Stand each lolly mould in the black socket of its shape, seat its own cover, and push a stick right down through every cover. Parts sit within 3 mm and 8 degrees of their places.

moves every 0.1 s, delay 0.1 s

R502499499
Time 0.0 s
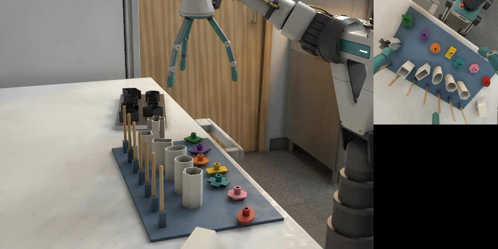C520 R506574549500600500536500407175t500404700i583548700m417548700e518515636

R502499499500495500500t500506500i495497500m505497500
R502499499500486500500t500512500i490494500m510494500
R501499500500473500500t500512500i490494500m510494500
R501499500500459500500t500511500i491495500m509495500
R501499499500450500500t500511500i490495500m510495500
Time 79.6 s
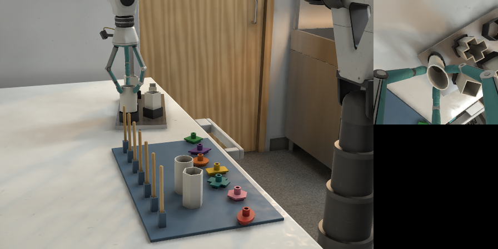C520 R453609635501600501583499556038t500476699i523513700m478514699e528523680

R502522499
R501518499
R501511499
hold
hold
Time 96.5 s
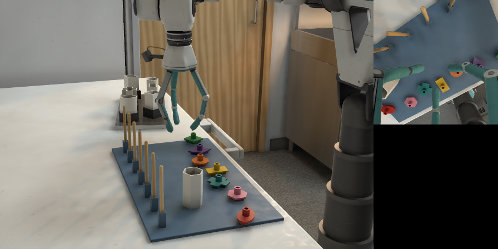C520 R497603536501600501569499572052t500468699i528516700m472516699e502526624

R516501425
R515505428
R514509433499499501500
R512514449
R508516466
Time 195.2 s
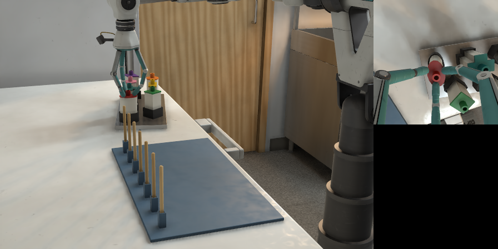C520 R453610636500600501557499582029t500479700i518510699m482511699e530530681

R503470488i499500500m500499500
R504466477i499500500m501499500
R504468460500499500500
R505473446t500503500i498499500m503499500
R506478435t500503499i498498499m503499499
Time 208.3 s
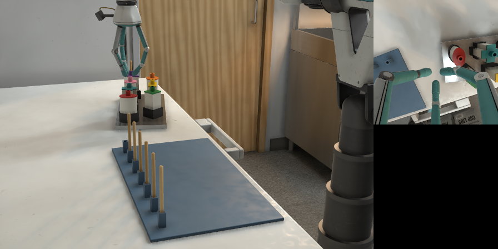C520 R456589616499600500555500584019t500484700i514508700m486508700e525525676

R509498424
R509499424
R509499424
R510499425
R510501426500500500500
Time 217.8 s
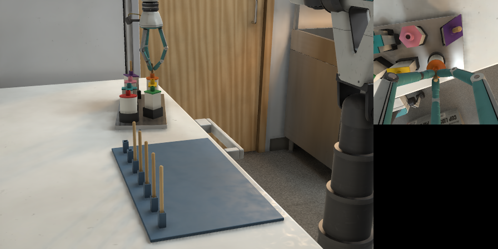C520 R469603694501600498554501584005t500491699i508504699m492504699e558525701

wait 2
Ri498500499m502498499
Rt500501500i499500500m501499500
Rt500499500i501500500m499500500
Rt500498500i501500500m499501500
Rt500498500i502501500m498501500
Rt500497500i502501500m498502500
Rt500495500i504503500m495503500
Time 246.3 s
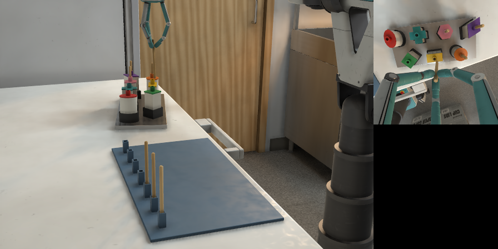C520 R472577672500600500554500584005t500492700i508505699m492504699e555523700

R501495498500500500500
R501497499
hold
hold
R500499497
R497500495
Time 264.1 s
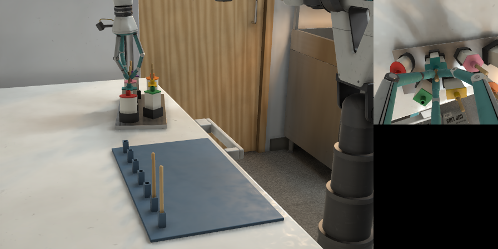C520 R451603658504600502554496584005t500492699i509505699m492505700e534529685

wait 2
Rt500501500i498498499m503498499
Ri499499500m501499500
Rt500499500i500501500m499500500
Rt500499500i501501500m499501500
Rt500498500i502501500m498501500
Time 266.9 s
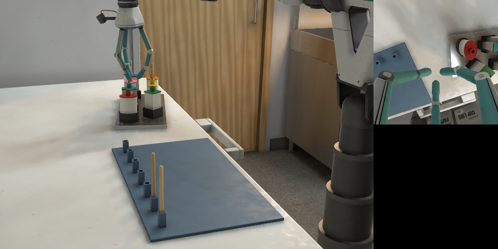C520 R461589607503600502554497584020t500484700i514508700m486508700e521527671

R516498425
R516498425499500501500
R517499426
R517499426
R516499426
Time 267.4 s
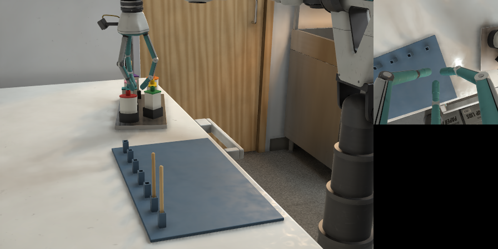C520 R467589575502600502554498584020t500484700i514508700m486508700e509527650

R516498426
R516498426499500501500
R517498426
R517498426
R516498426499500501500
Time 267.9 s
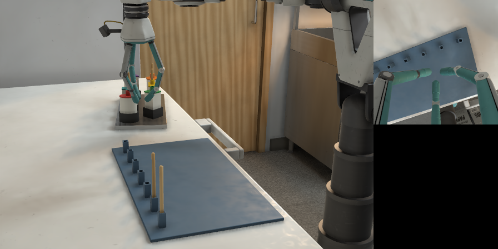C520 R472589546502600501554498584020t500484700i514508700m486508700e503528627

R516499426
R516499426
R516499426499500501500
R517499426
R517500427
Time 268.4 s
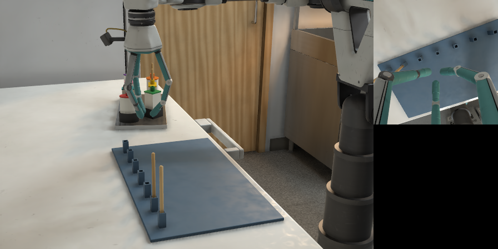C520 R478589517501600501554499584020t500484700i514508700m486508700e503527601

R516504430
R514509435499500502500
R511514450
R508516467
R505513483
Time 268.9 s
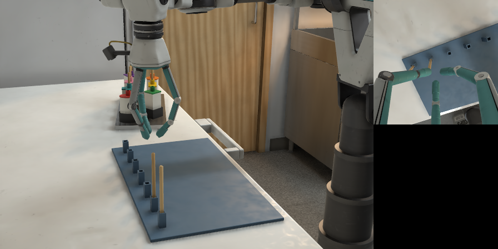C520 R482592495500600501554499584020t500484700i514508700m486508700e507527581

hold
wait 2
R502499500500500500500
hold
R502500499
R502505499
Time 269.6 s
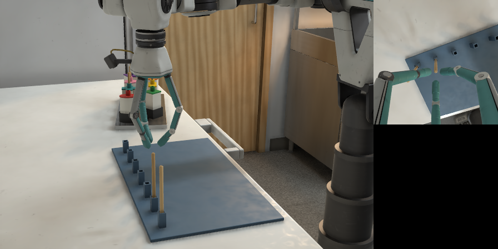C520 R483595492500600500554500584020t500484700i514508700m486508700e509528578

R502512499
R502519499
R502523499
R502523500
R502519500
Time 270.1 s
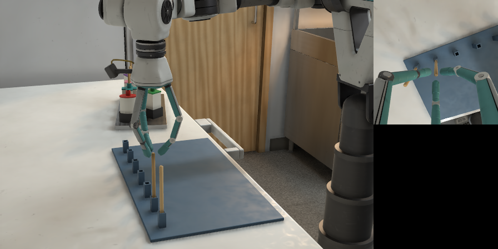C520 R483601492500600500554500584020t500484700i514508700m486508700e509531577

R502512500
hold
hold
Rt500503500i497498500m504498500
Rt500505500i495497500m505497500
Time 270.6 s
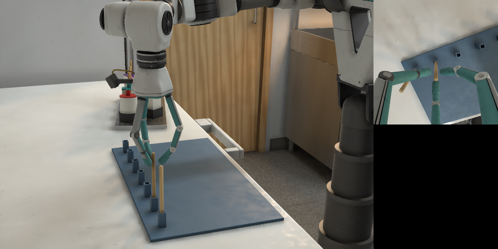C520 R483605492500600500554500584019t500484700i514508700m486508700e509533578

Rt500505500m505497500
R501499499t500505500i495497500m506497500
Rt500505500i495497500m505497500
Rt500505500i495497500m506496499
Rt500502499i497498498m504497498
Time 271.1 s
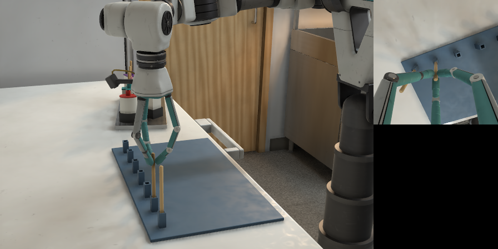C520 R483605492500600500554500584005t500491700i508504701m493504701e509533578

hold
R502498500
R502489500i497499499m503498498
R502477500
R501465502
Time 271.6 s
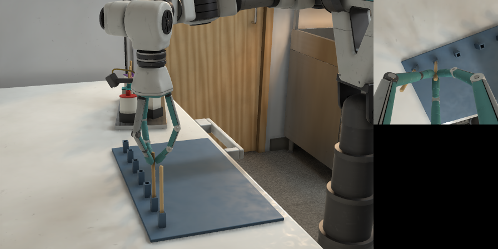C520 R483604492500600500554500584005t500490700i508504700m493504700e509533578

R501458508
R499457524
R498462543
R497470560
R496478570
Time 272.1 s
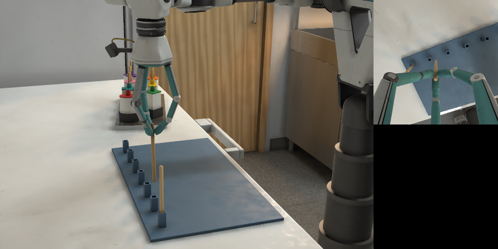C520 R482590500499600500554501584005t500491700i508505700m493504700e507526584

R496483574
R496486575
R497488575
R497489576
R497489576
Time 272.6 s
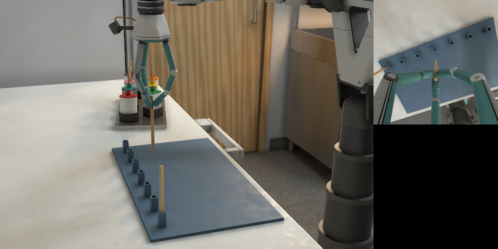C520 R480583532499600499554501584005t500491700i508505700m493504700e502525618

R497488576
R497488576
R496489576
R496489576i497498499m504499499
R496489575
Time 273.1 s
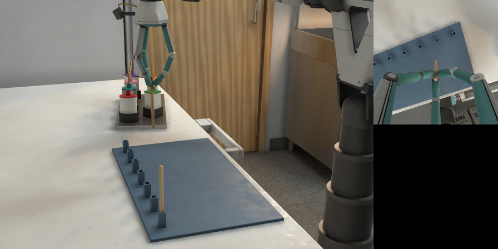C520 R478579563499600499554501584005t500491700i508504700m493504700e507524645

R497489575
R497489576
R497489576
R496488576
R496488575
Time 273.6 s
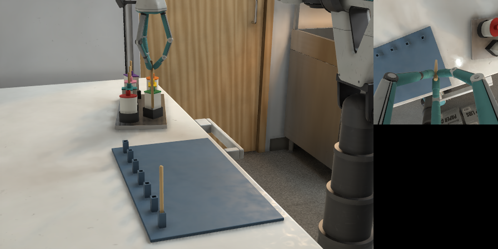C520 R476575593500600499554501584005t500491700i508504700m493505700e519524668

R496488576
R497489576
R497489576
R497489576
R496491575
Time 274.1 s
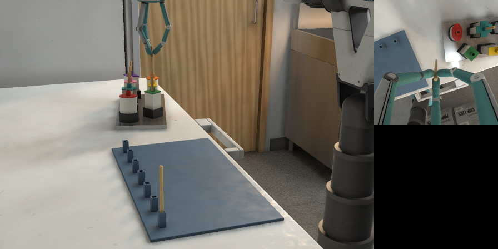C520 R474572620500600499554501584005t500491700i508504700m493505700e530523682

R496496573
R497503567
R498511552
R500515534m503498499
R500512517
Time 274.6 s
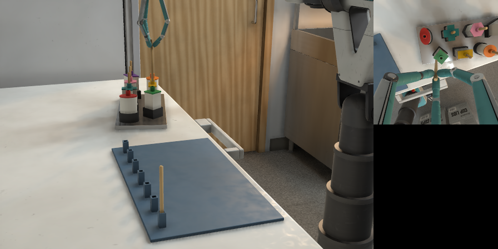C520 R472573646500600499554501584005t500491700i508504700m493505700e543523693

R501507507
hold
hold
hold
hold
R501500498
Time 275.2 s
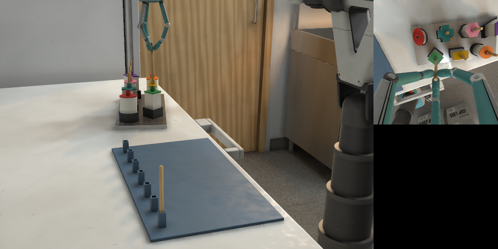C520 R472575649500600500554500584005t500491700i508504700m493504700e546523695

R501501497
R501504497
R501505498
R501506498
R502506499
R502505499
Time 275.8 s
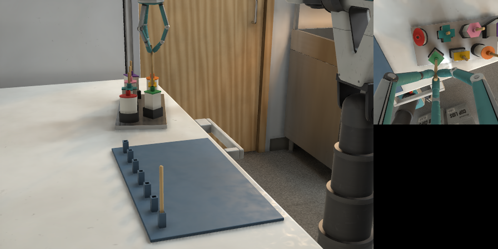C520 R472577649500600500554500584005t500491700i508504700m493504700e546524694

hold
hold
hold
hold
R502509500
R502520501499500500500
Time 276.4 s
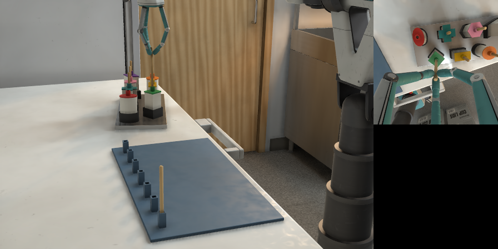C520 R472579649500600500554500584005t500491700i508504700m493504700e546524695

R502534501
R502543501499500501500
R502548500
R502547500
R502538500
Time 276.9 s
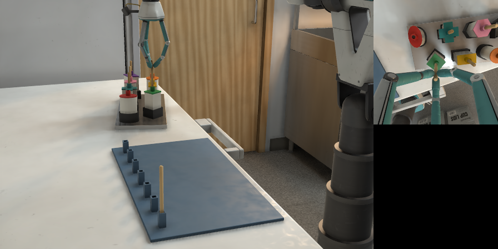C520 R472592649500600499554501584005t500491700i508504700m493504700e548526696

R502528499
R502516499
hold
hold
hold
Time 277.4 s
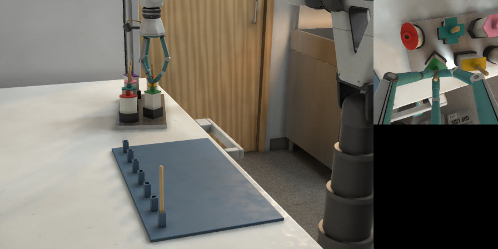C520 R472603649499600499554501584005t500491700i508504700m493504700e549527696

hold
R501499499
Ri498499499m502498499
Rt500501500i499500500m501499500
Rt500499500i501500500m499500500
Rt500498500i501501500m499501500
Rt500498500i502501500m498501500
Rt500497500i502501500m498502500
Rt500495500i505503500m494503500
hold
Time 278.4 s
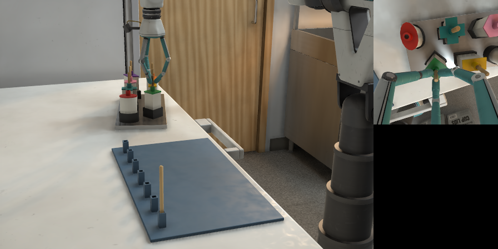C520 R472603649499600499554501584010t500488700i510506700m491506700e549527696

hold
hold
R502496499
R502487500
R502476498
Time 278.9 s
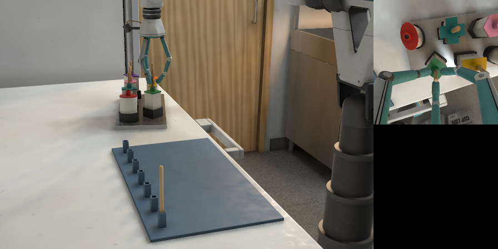C520 R472603649499600499554501584020t500484700i514508700m486508700e549527696

R502467491
R503465480e491495496
R505470462e483497490
R506477444e475497484
R508486432
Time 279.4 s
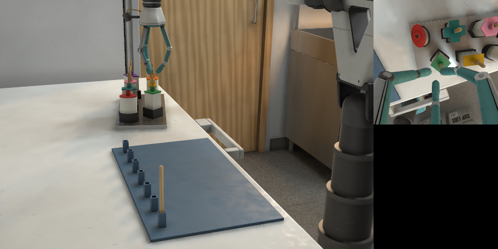C520 R473592642499600499554502584020t500484700i514508700m486508700e545526694

R508492425
R509496423
R509497423
R509498423
R509498423e462502459
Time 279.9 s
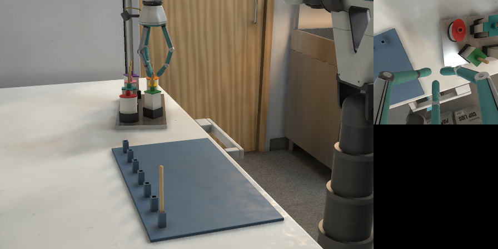C520 R475589614499600499555501584020t500484700i514508700m486508700e530527681

R509499422
R509498422
R509498422
R509498423
R509498423500500500500
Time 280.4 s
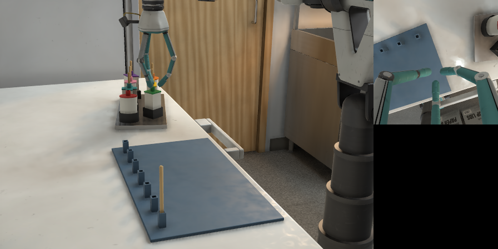C520 R478589586499600499555501584020t500484700i514508700m486508700e517527665

R509498423
R509499422e476500438
R509499422e479497435
R509499423
R509498423
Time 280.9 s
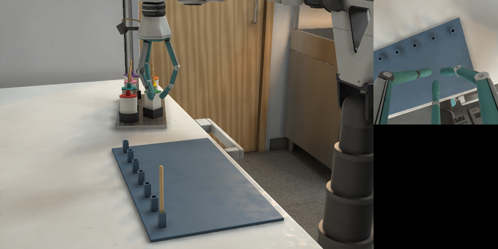C520 R481589553500600500555500584020t500484700i514508700m486508700e504527635

R509498423
R509498423
R509499423500500500500
R509499423
R510499423
